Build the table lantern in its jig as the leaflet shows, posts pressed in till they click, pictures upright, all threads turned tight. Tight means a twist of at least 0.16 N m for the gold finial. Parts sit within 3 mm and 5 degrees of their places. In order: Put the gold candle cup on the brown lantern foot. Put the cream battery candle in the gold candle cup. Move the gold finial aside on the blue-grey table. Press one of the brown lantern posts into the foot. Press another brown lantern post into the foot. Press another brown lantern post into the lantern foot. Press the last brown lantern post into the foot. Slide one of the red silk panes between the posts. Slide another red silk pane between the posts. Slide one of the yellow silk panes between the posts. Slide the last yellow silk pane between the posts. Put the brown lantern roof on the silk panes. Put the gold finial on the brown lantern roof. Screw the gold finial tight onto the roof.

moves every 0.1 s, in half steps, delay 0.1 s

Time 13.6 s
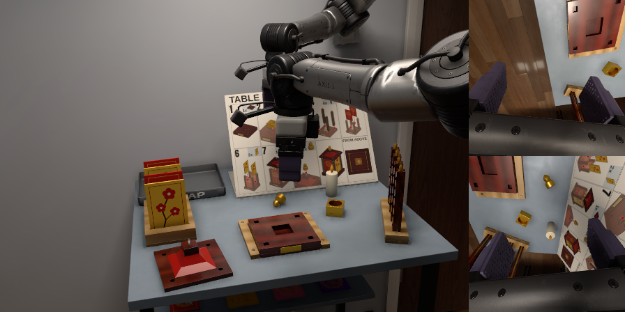C521 R524584542497600493462505592094e580531606 L522589462498600503519497598094e568535392

hold
R501498496
R505486485503496505500e502508494
R510466467504488514500e504516487
R516446453504484520500e506526479
R520428448506486527500e508532473
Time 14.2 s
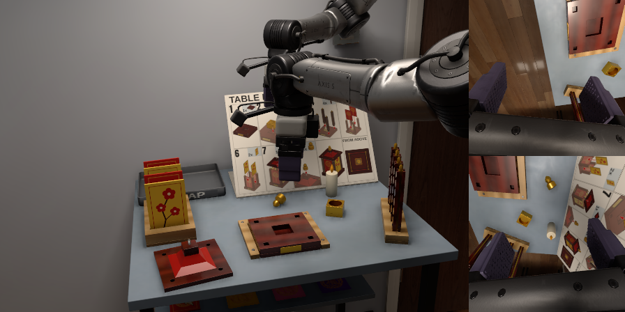C521 R525579538491599495457501590094e580534604 L522589462498600503519497598094e568535392

R521418450505488531500e507534469
R520420460503492530500e509530471
R518434474503498526500e507524477
R513456485501500517500e505516485
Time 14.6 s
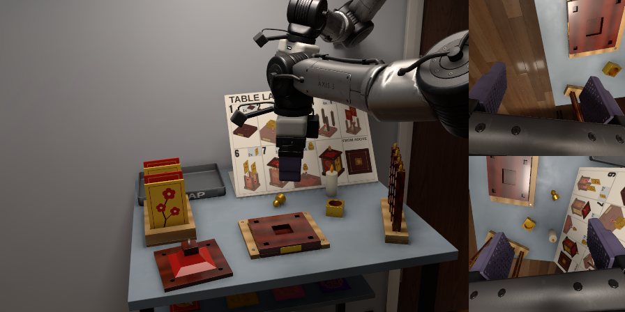C521 R530563528471596497452488587094e582541598 L522589462498600503519497598094e568535392

hold
R501496498
hold
R500500500
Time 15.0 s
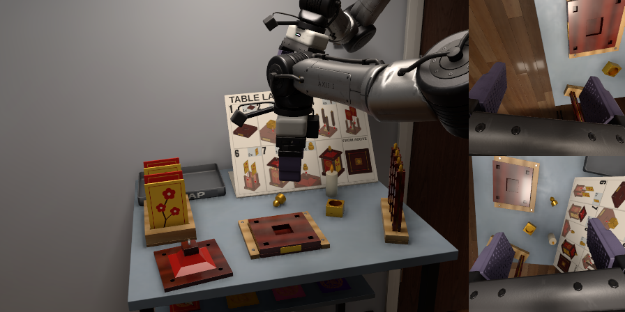C521 R531559527466594497453486587094e582542597 L522589462498600503519497598094e568535392

hold
B502500495
B505500486
B509500475
B513500464
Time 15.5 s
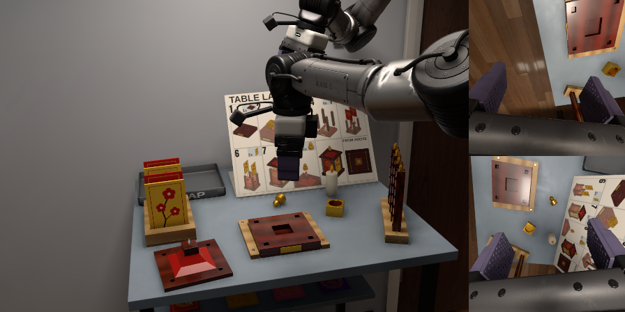C521 R531559528466594497454486588094e583542598 L521589464498600503520497598094e566535393

B518501454
B521501444
B524502436
B527504430
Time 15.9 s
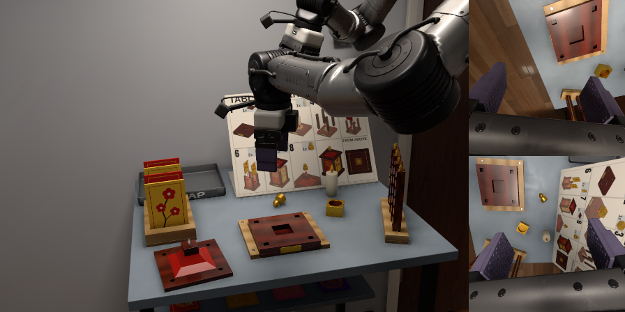C521 R531559542466594502468486594094e595542603 L511589479498600504535497594094e542535405

B529506425
B531507420
B531509418
B531512417
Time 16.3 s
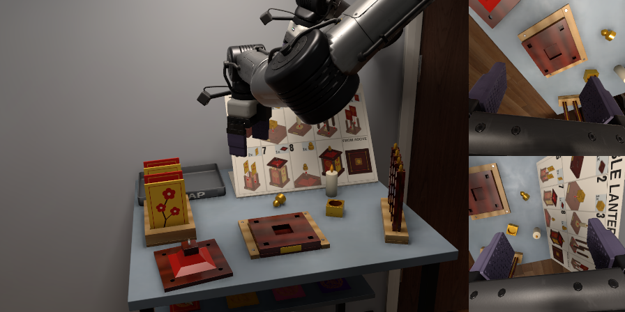C521 R534559559467594510489486598094e610541604 L501589502499600504555497584094e513535423

B529513418
B528514421
B525515425
B522515430
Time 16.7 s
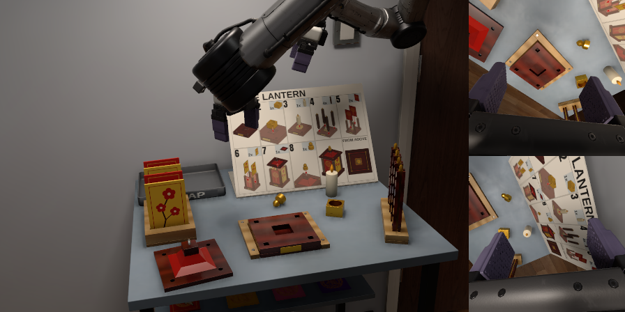C521 R541559572471594517512486598094e626541598 L496589525500600504573497569094e490535444

B519514436
B516513445
B513512453
B509510464
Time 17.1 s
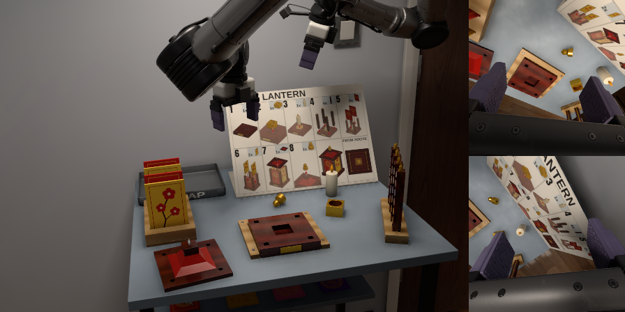C521 R549559579474594522530486594094e637541590 L497589540501600504584497555094e477535461

B506507474
B504503486
hold
hold
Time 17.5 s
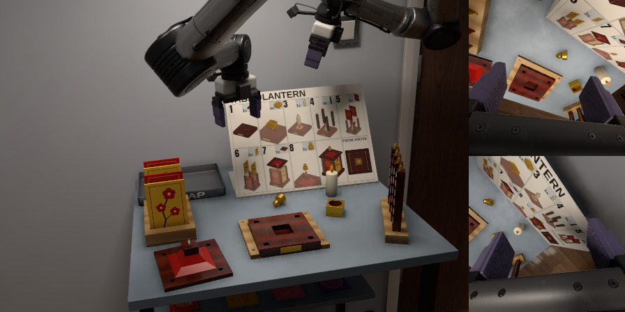C521 R553559581476594524536486592094e640542587 L497589546501600504587497549094e474535466

hold
hold
hold
L519514493502508501500
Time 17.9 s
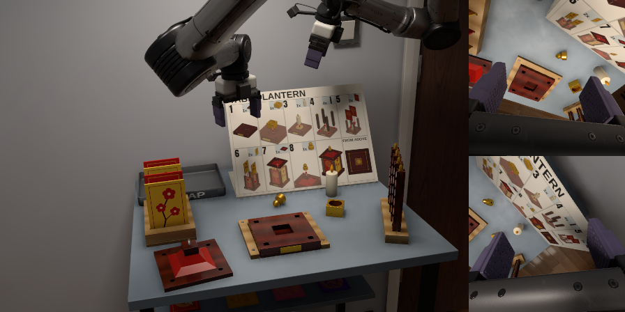C521 R553559581476594524536486592094e639542587 L498589545501600504587497549094e474535466

L540528485505516504494
L563544479507524504500
L572550476509530505490
L579556474509532505500
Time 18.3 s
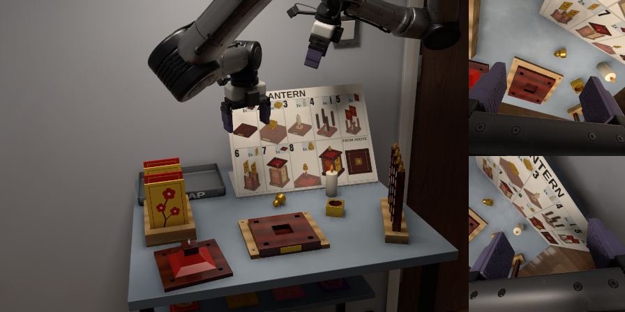C521 R553559581476594524536486592094e639542587 L507595542500600508593498538089e477539463

L581556472511534503495
L581556472511534503500
L581556472511534503496
L581558472510532501500
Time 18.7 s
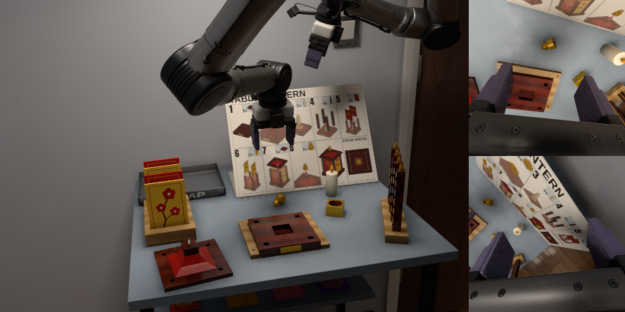C521 R553559581476594524536486592094e639542587 L523607537499599516599499514076e483545461

L584558471510532501496
L581556472512532502500
L583556473513534500496
L581554472511532499500e540528491
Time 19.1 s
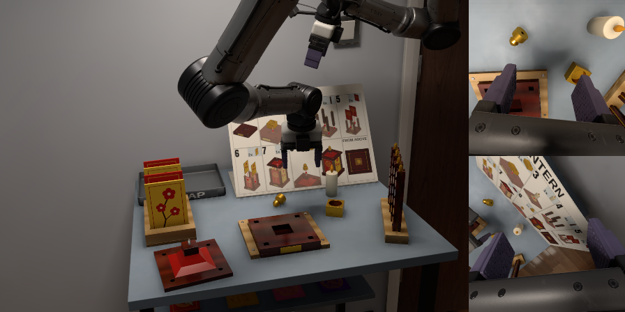C521 R553559581476594524536486592094e639542587 L541619531503597523600500490068e490551460

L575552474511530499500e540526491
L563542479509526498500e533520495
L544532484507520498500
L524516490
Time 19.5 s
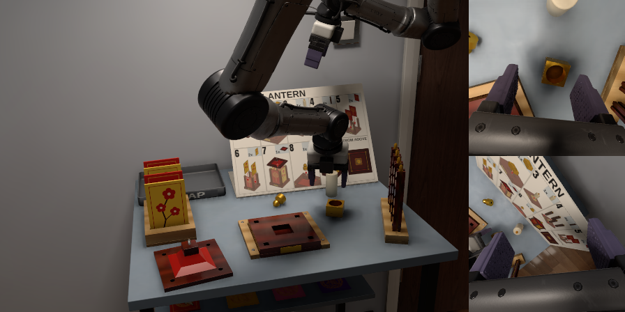C521 R553559581476594524536486592094e639542587 L555629526509595529595500470067e497555459

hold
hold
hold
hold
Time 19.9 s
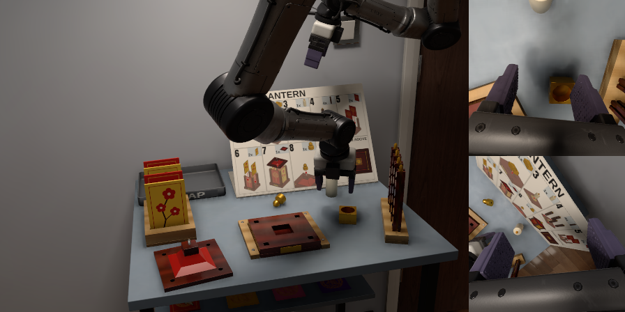C521 R553559581476594524536486592094e639542587 L557630525510595530595500467067e498556459

hold
L508500486500496500500
L516500469500492500500
L525502451498488499500
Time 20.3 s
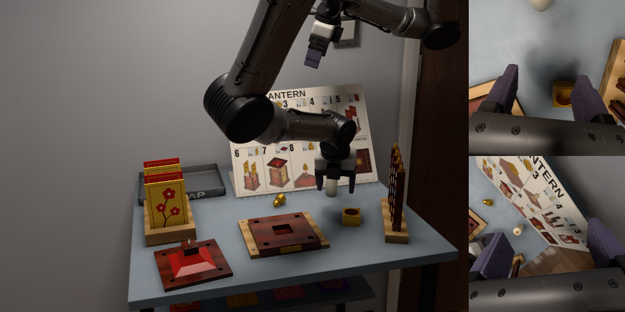C521 R553559581476594524536486592094e639542587 L558630523510595530595500469067e498556458

L529502446498486499500
L525500453500488500500
L519500464499490502500
L510500480
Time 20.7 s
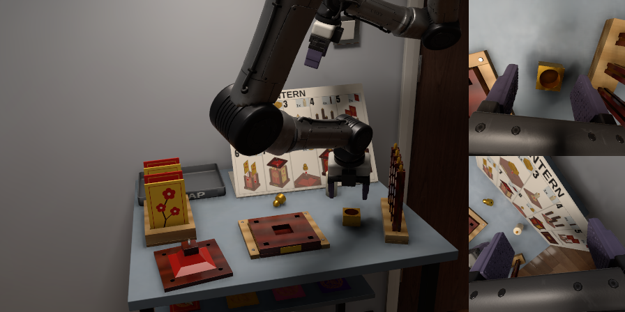C521 R553559581476594524536486592094e639542587 L564630513507595530598500478067e502559449

hold
hold
hold
L504516501
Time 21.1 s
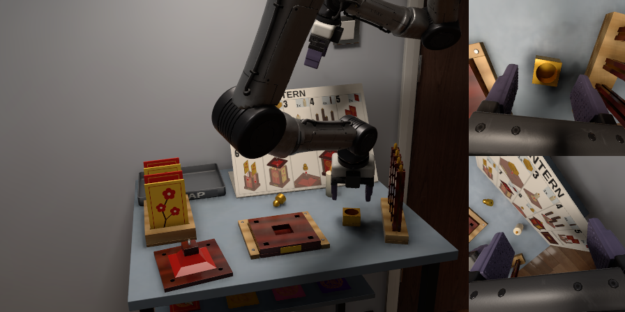C521 R553559581476594524536486592094e639542587 L564630512506595530598500479067e502560448

L503534503
L504544501500498500500
L502544501
L502540501
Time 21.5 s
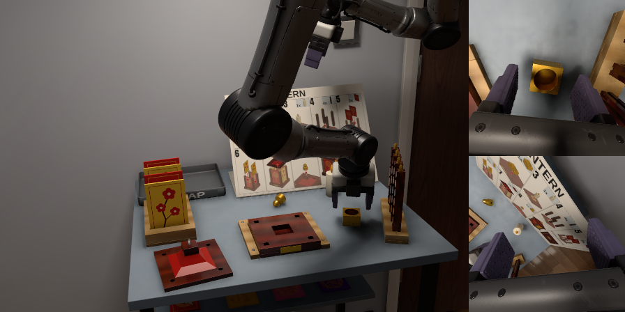C521 R553559581476594524536486592094e639542587 L565638512506595530598500480067e506561449

L500536500
L500520500
L500506500
hold
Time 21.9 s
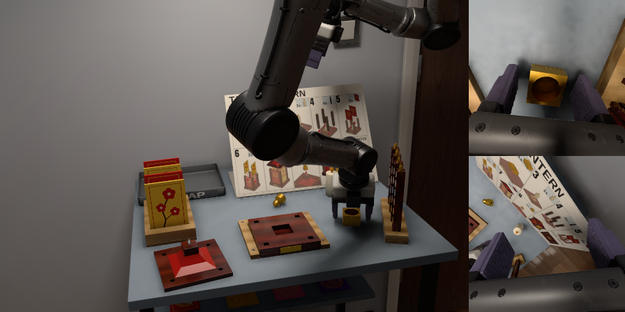C521 R553559581476594524536486592094e639542587 L565643512506595530598500480067e508562450

hold
L500500500500500500460
L500500500500500500460
L500500500500500500460
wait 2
L500500500500500500460
L500500500500500500460
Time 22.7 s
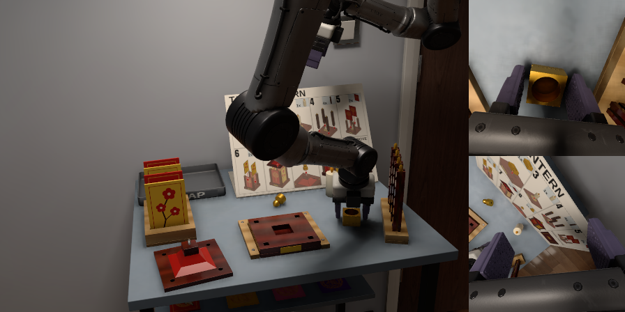C521 R553559581476594524536486592094e639542587 L565643512506595530598500480044e508562450

L500500500500500500460
L500500500500500500490
L500500500501500498490
L500500500501500498490
L500500500500500500500
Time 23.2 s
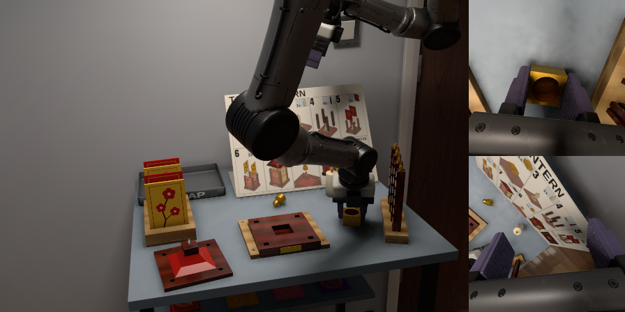C521 R553559581476594524536486592094e639542587 L565643512506595530598500480041e508561450

hold
hold
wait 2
L496476499
L489452497500498500500
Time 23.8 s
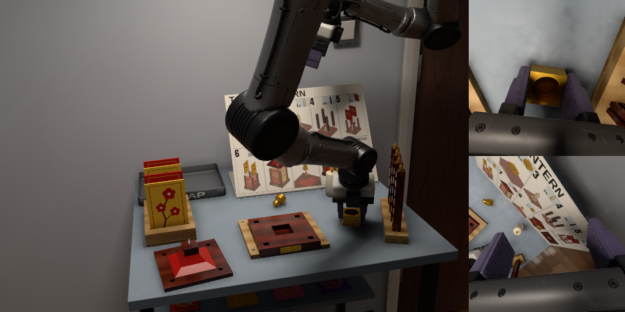C521 R553559581476594524536486592094e639542587 L565643512506595530598500480041e507561449

L462446488500492500500
L435458480500484500500e453482456
L414476474500480500500e450480445
L406492472500478500500
